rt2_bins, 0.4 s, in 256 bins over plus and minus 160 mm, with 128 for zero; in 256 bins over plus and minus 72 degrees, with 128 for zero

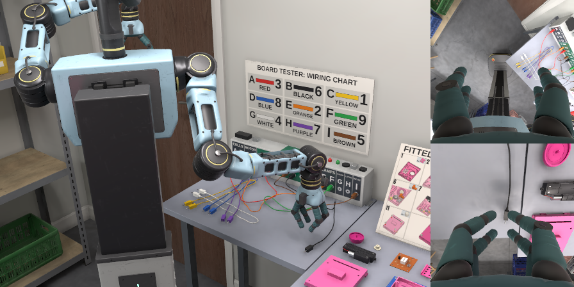R -68 -534 86, 0 0 -100, -74 -67 0, 17, tips 19 -17 131, 19 17 131, -19 17 131, -19 -17 131. L 410 -32 530, 0 0 -100, 0 -100 0, 112, tips 19 66 131, 19 -66 131, -19 -66 131, -19 66 131. Base. Camera -1314 -152 936, 91 -8 -40, -11 -99 -5

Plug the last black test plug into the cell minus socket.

0 122 128 126 128 129 124 215 128 128 128 128 128 128 128 128 128 128 128 128 128 128 128 128 128 128 0 128 128 128 128 128 128 128 128 128 128 128 128 128 128 128
